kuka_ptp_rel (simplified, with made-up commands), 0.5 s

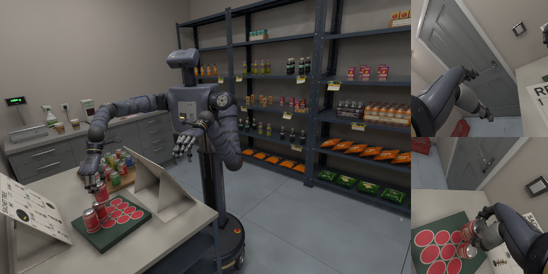R joints 93 27 -99 71 79 -50 27, 700 -103 224, -1 0 -100, 92 38 -1, 45, tips 16 16 124, 25 77 125, 6 77 125, -10 42 56, -22 42 51. L joints 22 15 -4 137 7 -86 13, 539 225 328, 57 0 -82, -82 0 -57, 96, tips 15 12 123, 21 -106 124, 4 -106 125, -13 -107 122, -28 -104 102. Torso joints 803. Base. Camera 1188 694 694, -82 -45 -34, -45 89 -9

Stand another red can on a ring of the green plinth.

R: PTP_REL {A1 -6.95, A2 -2.70, A3 -4.29, A4 -2.68, A5 -10.53, A6 5.97, A7 12.82}
R: GRIP(30.6)
L: PTP_REL {A1 0.19, A2 0.05, A3 0.12, A4 0.10, A5 0.17, A6 -0.26, A7 -0.01}
SET_torso({t1 -1.2})
